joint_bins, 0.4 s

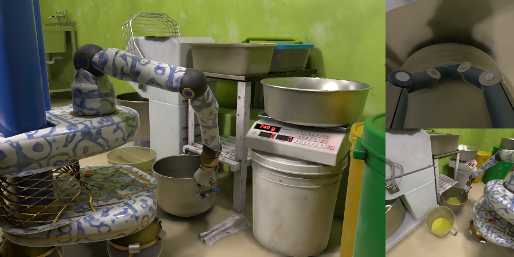R joints 56 95 34 86 -57 22 -133, 456 -106 132, 9 34 -94, -72 67 17, 2, tips 0 -11 143, 8 -2 142, -6 3 146. Torso joints 137. Camera -414 -1027 769, 64 72 -26, 75 -66 1

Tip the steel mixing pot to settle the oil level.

135 132 135 126 131 135 118 23 128 128 129 128 129 128 128 127 127 128
